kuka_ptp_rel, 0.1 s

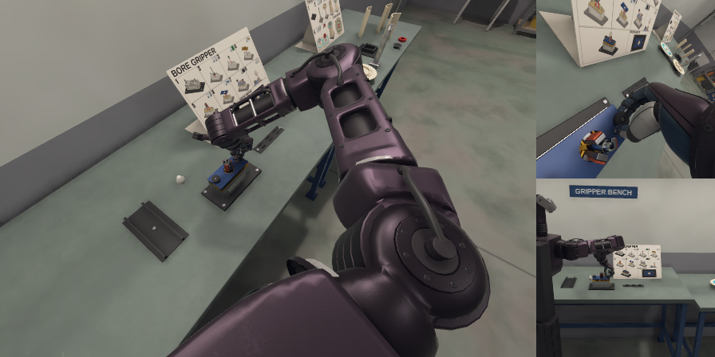R joints 93 42 -121 101 58 -76 124, 516 -227 98, -6 9 -99, 58 -81 -11, 19, tips 11 22 104, 21 53 105, 5 54 105, -8 33 51, -18 33 46. Torso joints 753. Base. Camera 109 -45 612, 45 -33 -83, -60 -80 0

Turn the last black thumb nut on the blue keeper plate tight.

PTP_REL {A1 0.45, A2 1.98, A3 -1.04, A4 2.03, A5 -3.48, A6 4.23, A7 -6.21}
GRIP(23.3)
SET_thumb({thumb_x 0.1, thumb_y -2.5, thumb_z 0.2})
SET_index({index_x -0.2, index_y 2.1, index_z 0.2})
SET_middle({middle_x -0.2, middle_y 2.3, middle_z 0.3})
SET_torso({t1 2.0})
